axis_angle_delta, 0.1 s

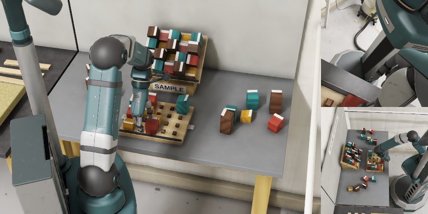R 264 324 86, 18 3 -98, -64 -76 -14, 36, tips 14 12 125, 15 81 126, 6 44 74. Base. Camera 52 -913 1270, 16 73 -66, 97 -25 -4

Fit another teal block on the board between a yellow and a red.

position: -1.7 2.4 1.3; rotation: 0.46 -0.70 -0.55 12.3; gripper: 3.6; thumb: 0.1 0.0 -0.1; index: 0.0 0.1 0.0; middle: 0.0 0.0 -0.1
